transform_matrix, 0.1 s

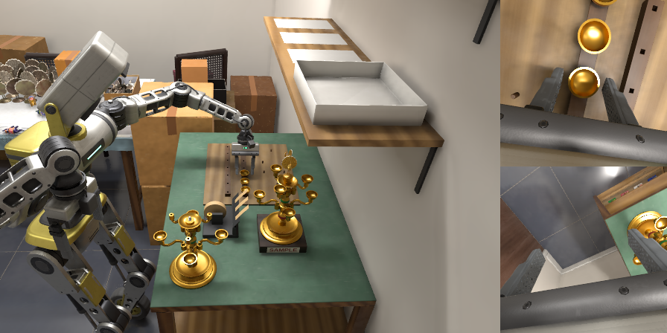R 280 -319 348, 0 0 -100, 0 100 0, 110. L 495 407 40, 10 -36 -93, -97 -26 0, 53. Base. Camera 735 -818 966, -14 80 -58, 98 21 5
right matrix: -1.000 0.000 0.000 0.280 0.000 1.000 0.000 -0.319 0.000 0.000 -1.000 0.348; gripper: 0.110
left matrix: 0.241 -0.966 0.096 0.495 -0.896 -0.259 -0.360 0.407 0.373 0.001 -0.928 0.040; gripper: 0.053
base: 0.000 0.000 0.000

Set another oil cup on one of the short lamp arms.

left matrix: 0.240 -0.966 0.098 0.495 -0.895 -0.259 -0.364 0.408 0.376 0.000 -0.926 0.040
